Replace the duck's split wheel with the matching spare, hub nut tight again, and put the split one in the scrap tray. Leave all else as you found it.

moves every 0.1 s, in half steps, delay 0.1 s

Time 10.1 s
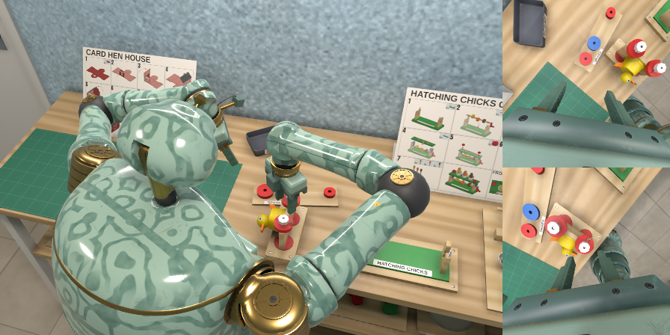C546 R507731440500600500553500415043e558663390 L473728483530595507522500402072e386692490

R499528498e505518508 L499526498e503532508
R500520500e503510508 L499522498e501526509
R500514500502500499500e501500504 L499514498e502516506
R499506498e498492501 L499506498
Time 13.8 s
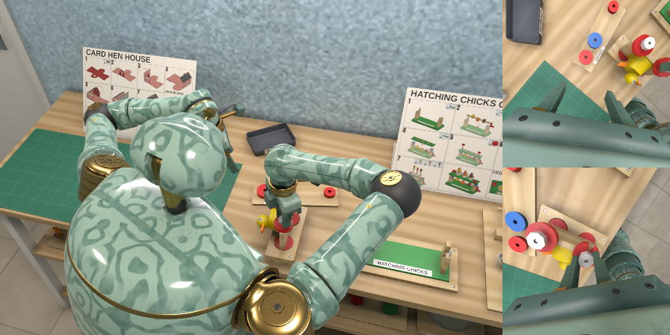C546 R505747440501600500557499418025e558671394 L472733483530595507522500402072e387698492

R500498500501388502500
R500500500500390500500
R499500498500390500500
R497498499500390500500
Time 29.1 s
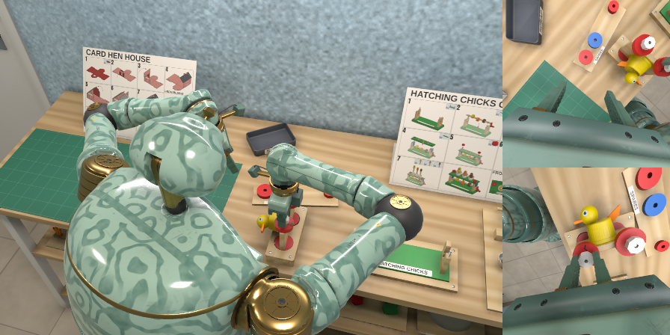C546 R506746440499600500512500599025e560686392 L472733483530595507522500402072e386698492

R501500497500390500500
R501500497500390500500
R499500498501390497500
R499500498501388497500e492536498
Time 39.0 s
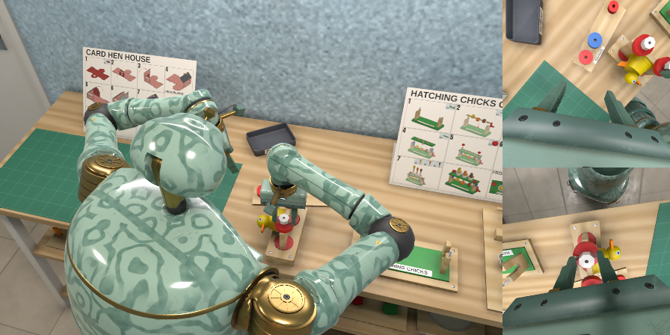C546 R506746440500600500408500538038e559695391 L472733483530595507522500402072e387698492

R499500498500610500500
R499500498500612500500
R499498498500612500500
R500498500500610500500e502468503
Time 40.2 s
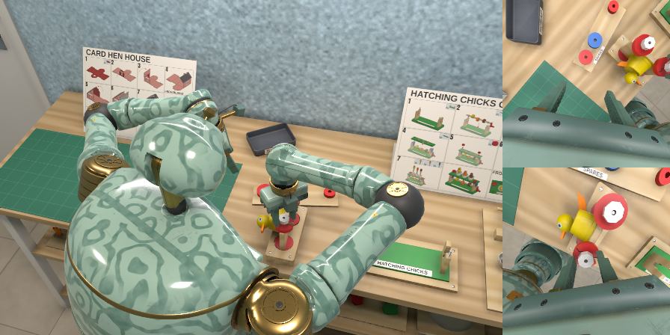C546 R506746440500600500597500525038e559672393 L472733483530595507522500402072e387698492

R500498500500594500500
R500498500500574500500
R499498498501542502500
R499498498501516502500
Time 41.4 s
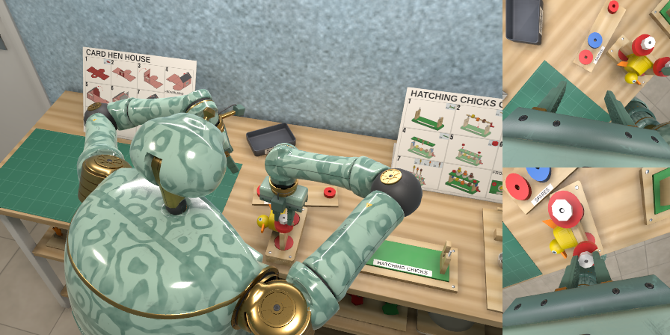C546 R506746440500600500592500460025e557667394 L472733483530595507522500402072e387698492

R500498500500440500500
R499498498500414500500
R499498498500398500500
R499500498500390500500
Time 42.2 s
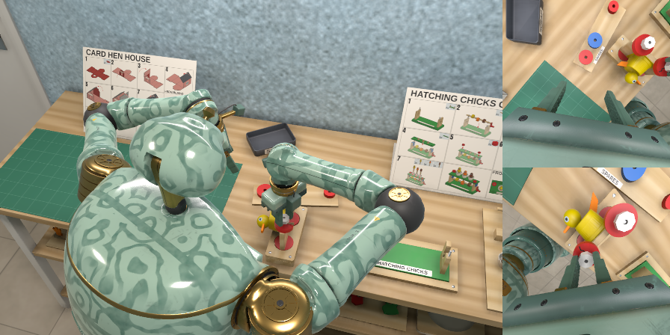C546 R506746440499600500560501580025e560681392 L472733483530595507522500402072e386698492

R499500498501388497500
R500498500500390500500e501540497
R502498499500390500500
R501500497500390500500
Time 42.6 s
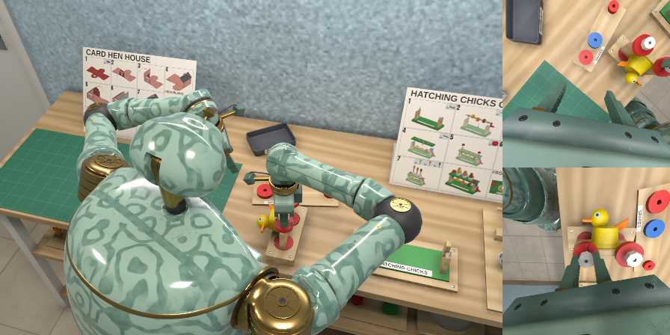C546 R506746440500600499481500598025e560689392 L472733483530595507522500402072e387698492

R499500498502390499500
R499500498502390499500
R500500500499388498500e492538498
R500500500499390498500
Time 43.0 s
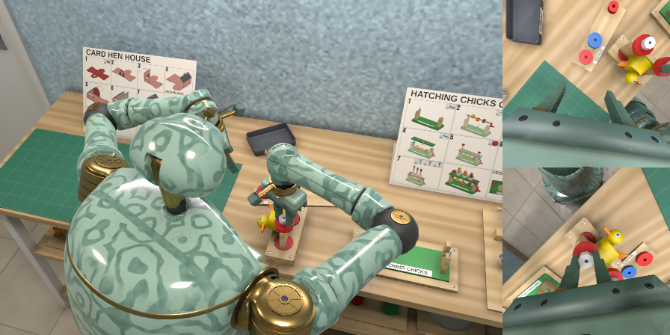C546 R506746440500600500415500552025e559696391 L472733483530595507522500402072e387698492

R502500499500390500500
R502500499500390500500
R502500499500390500500e490540495
R500500500499388498500
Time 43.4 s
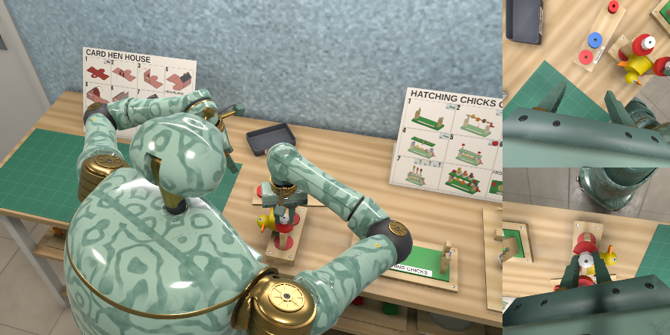C546 R506746440499600500404499472025e557704390 L472733483530595507522500402072e387698492

R500500500501392497500
R502500499502406499500
R502498499500424500500e489528498
R501494497499456498500
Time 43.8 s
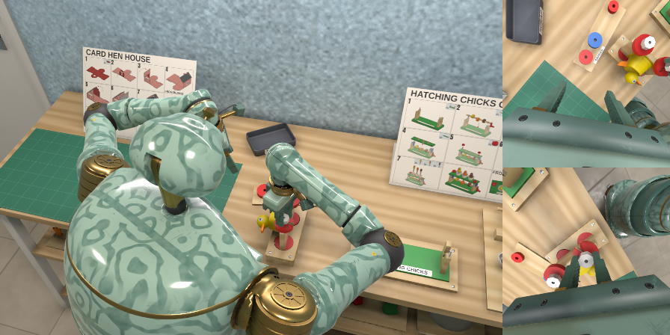C546 R506746440499600500449500414025e554711390 L472733483530595507522500402072e387698492

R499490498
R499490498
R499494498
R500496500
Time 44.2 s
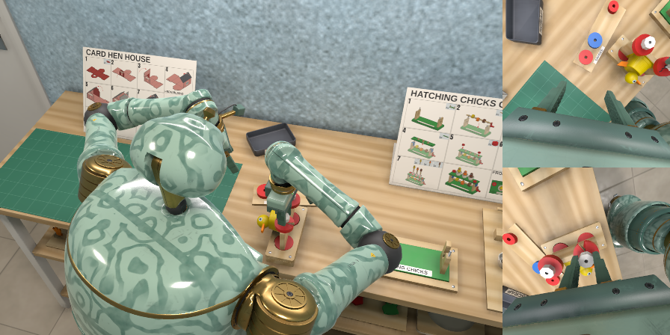C546 R506744440500600500460500408025e554710390 L472733483530595507522500402072e387698492

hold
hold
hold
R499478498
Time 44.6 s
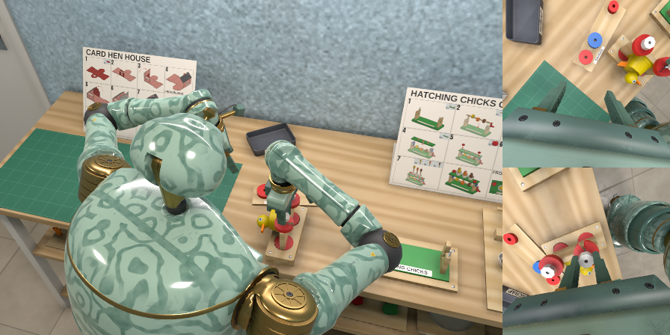C546 R506744440500600500460500409025e554709391 L472733483530595507522500402072e387698492

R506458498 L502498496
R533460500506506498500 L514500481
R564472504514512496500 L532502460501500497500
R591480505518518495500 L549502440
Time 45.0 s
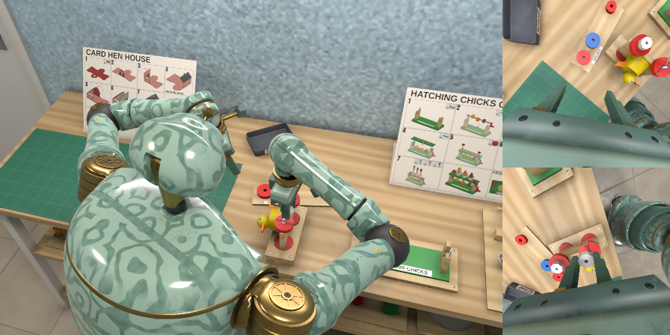C546 R513736441502600505456505411026e560704388 L476733479531595507522500402072e391699493

R606484505520520494500 L557502427
R610484505522522493500e529524438 L563504421501500497500
R611484506521522491500e521528441 L564504418
R609484506521520491500e516528447 L563504416501502497500e603494497
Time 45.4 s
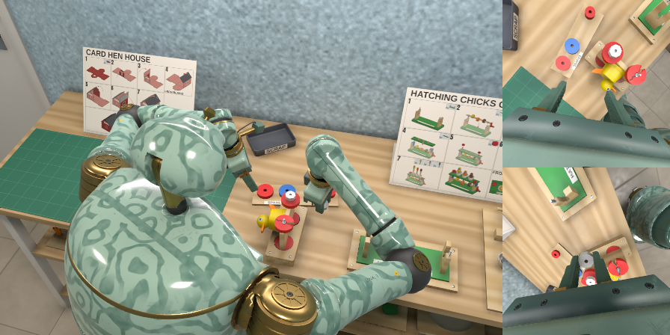C546 R534733442506598518444518419025e565707378 L487734465532594507522500402072e406702494

R603484505521520491500e511528455 L565502417500502496500e603472497
R585488502517516494500 L565502420500500496500e602462491
R559490502511512495500 L559504426501500497500e596458486
R530494502507508496500 L544510443501500497500e570468486
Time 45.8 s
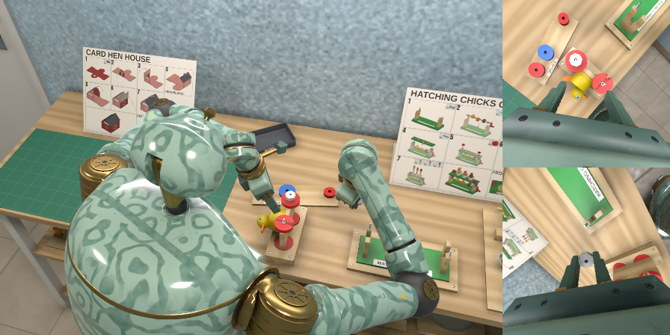C546 R555730443515594529435532431025e568713367 L503735445534594508522501402072e434695492

R508498502 L527514464e540482488
L511512483e516496495
L501510494e502504499
L499508498
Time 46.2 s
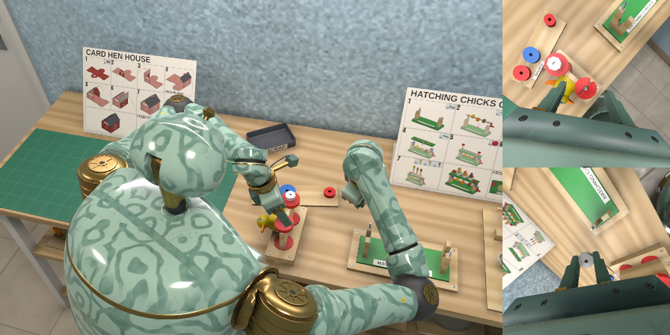C546 R556730443516594530434533433025e568713366 L506738440535593508522500402072e440693490

L500504500
L500502500
hold
hold
hold
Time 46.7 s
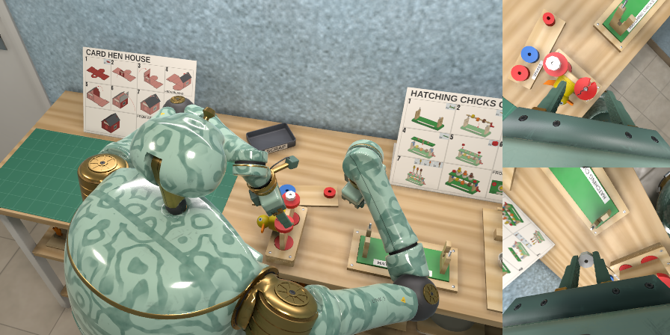C546 R556730443516594530434533432025e568713366 L507739440535593508522500402072e440694490

hold
hold
R497498499 L497498499
hold
L499498498
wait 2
L502518499
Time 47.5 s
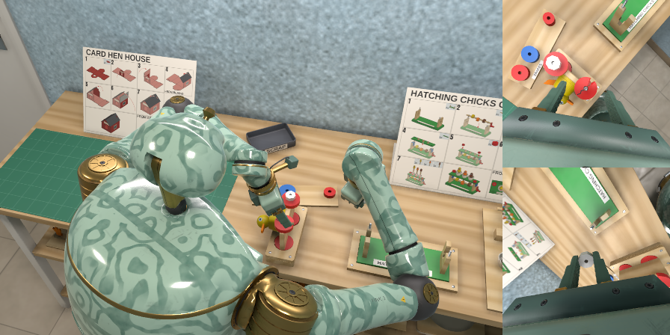C546 R556730443516594530434533432025e568713367 L506739440535593508522500402072e440694490

L505534497e500510500
L504536499e500502500
L503528501e498502501
L500526500
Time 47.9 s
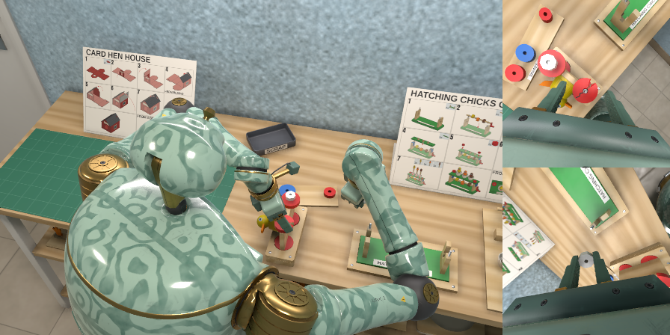C546 R556730443516594530434533432025e568713367 L507744440535593508522500402072e440695490

L499524498
L499514498
hold
hold
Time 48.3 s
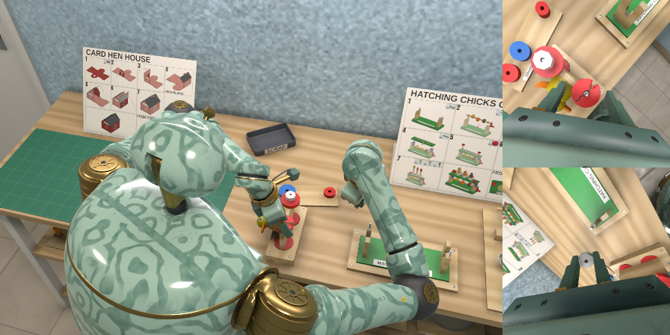C546 R556730443516594530434533432025e568713367 L507749440535593508522500402072e439697490

L500498500500500500460
L500498500500500500460
L500498500500500500460
L499500498500500500490
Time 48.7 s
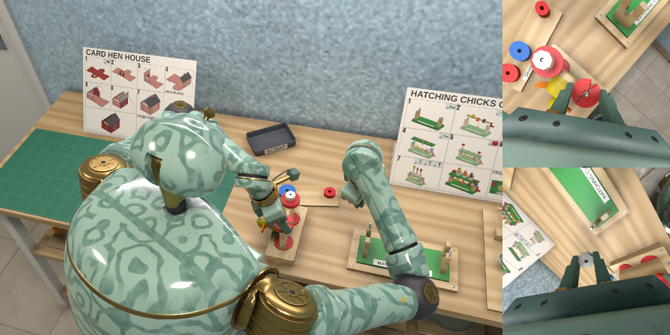C546 R556730443516594530434533432025e568713367 L507749440535593508522500402047e440697490

L499500498500500500490
L499498498500500500490
hold
hold
L500500500
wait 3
L499476498
L498454501
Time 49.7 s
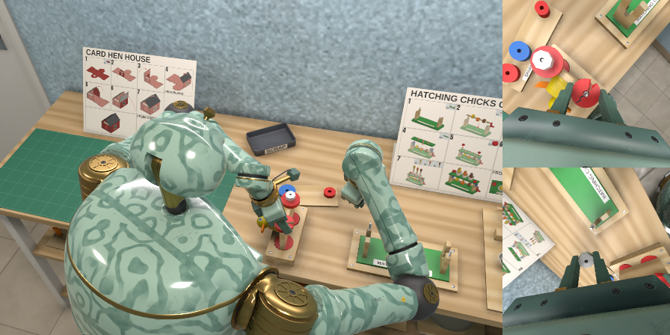C546 R556730443516594530434533432025e568713367 L507747440535593508522500402047e440696490

L499444506
L498448516500496500500
L496464548499484498500
L492484584502474499500
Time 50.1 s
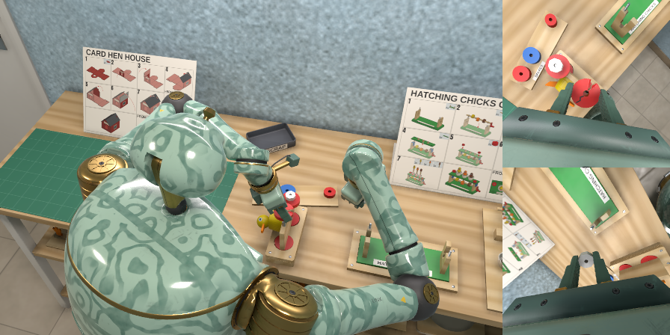C546 R556730443516594530434533432025e568713367 L507737445535593509527500404047e437690492

L491496604502468499500
L491498611500464500500
L491500611500464500500
L489504612502464499500
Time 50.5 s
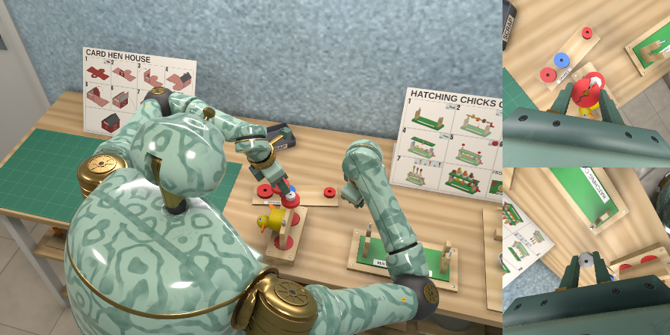C546 R556730443516594530434533432025e568713367 L505737469531593518550499414047e425689495

L488512610502464499500
L490518609502466499500
L491524608502466499500
L490530606503466501500
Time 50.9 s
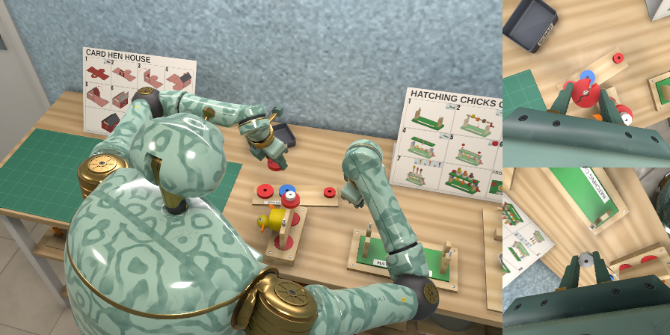C546 R556730443516594530434533432025e568713367 L503741493526593525571500430047e418691496

L491534604503466501500
L490538602502468499500
L490540599502468499500
L490542599502468499500
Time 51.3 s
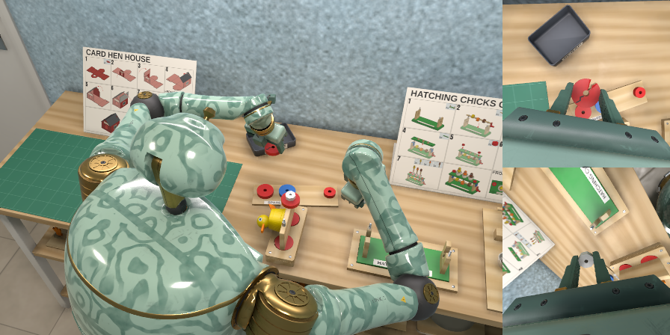C546 R556730443516594530434533432025e568713367 L501749516518593531586500449047e418695496

L492542601502468499500
L492542601502468499500
L492540594502468499500
L493536585502472499500e549506487
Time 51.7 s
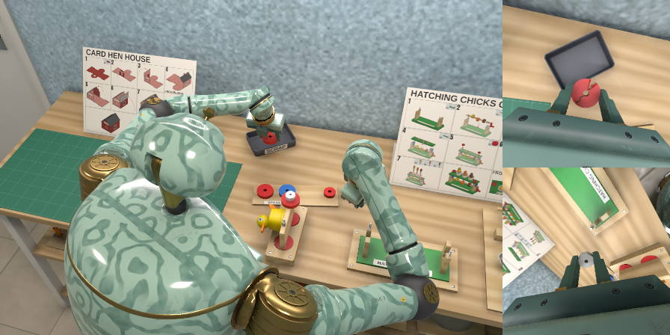C546 R556730443516594530434533432025e568713367 L499758537510593535596500472047e425699494

L496526564502480499500e543500489
L497514540504486499500
L499508520503492501500
L501504509
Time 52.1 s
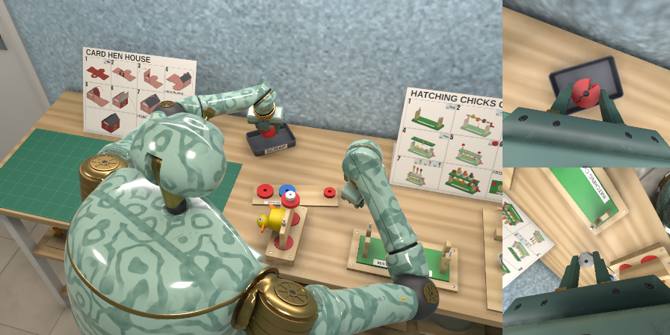C546 R556730443516594530434533432025e568713367 L498763548506593537599500483047e432699492

L502500503
hold
hold
hold
L499522503
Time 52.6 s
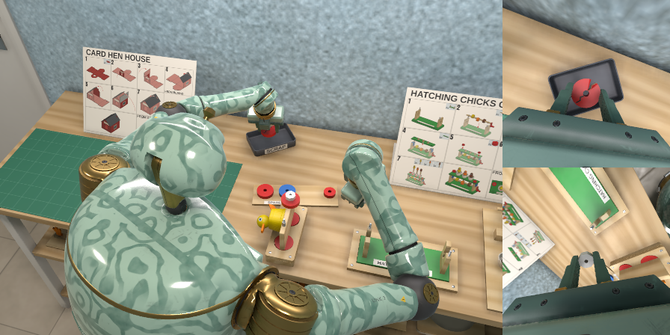C546 R556730443516594530434533432025e568713367 L498763549506593537599500483047e433699491

L497544507500498500500
L498548504
L498540501502500499500
L501532497
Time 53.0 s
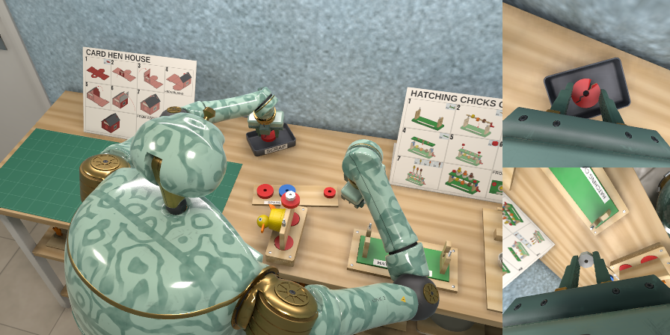C546 R556730443516594530434533432025e568713367 L498772550506593537599500484047e436704489

L499524498
L500512500
hold
L500502500
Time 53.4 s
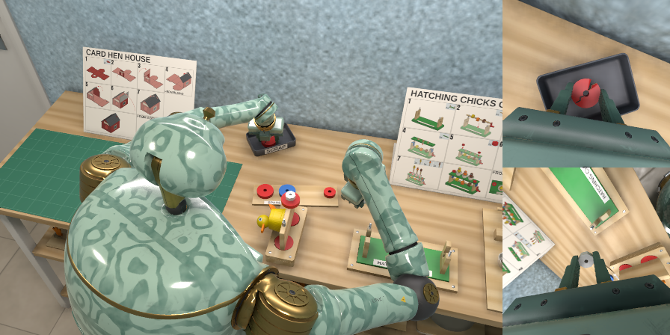C546 R556730443516594530434533432025e568713367 L498775549506593537599500484047e437706488

hold
L500502500500500500515
hold
L500502500
hold
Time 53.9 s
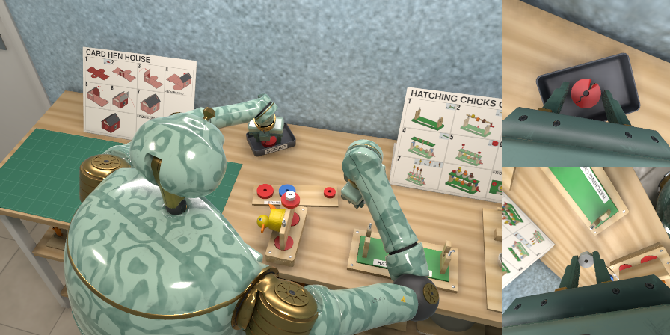C546 R556730443516594530434533432025e568713367 L498776549506593537599500484062e438706488

L499494498
L499474498
L499450498
L499438491500508500500
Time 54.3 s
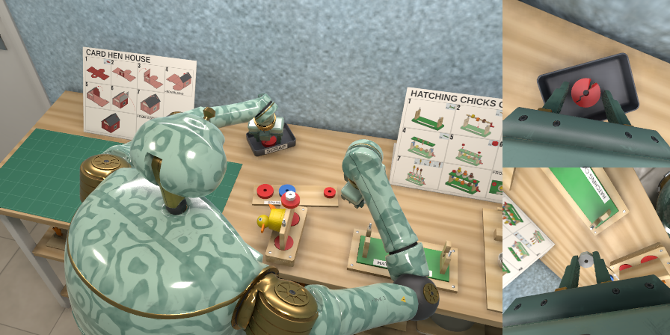C546 R556730443516594530434533432025e568713367 L498772549506593537599500484062e435703490

L499442479500516500500
L498464468500526500500
L499486458500534500500
L500498452500538500500
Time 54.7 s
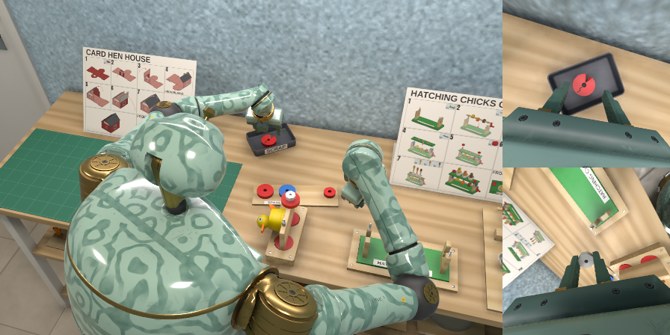C546 R556730443516594530434533432025e568713367 L498763544512592536595500469062e425699493

L500498452499538498500
L499496451499538498500
L497496452500538500500
L497498452500538500500
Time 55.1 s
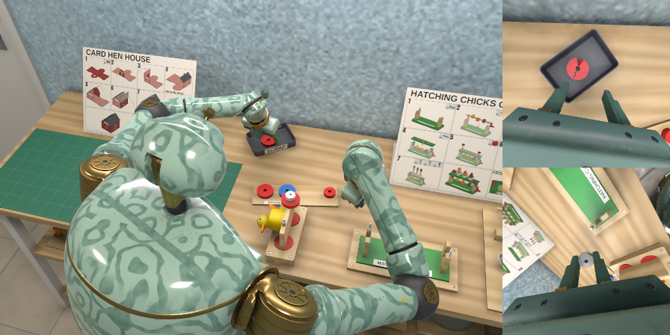C546 R556730443516594530434533432025e568713367 L498762534522592531582500443062e416699495

L499500451500538500500
L500498452500538500500
L498496453500538500500
L499498451499538498500
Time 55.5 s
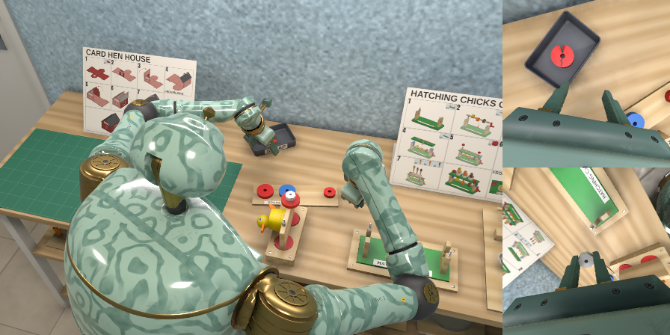C546 R556730443516594530434533432025e568713367 L497762523530592524563500422062e410699495

L498498449499536498500
L496496450500536500500
L497498452500538500500
L497498452500538500500
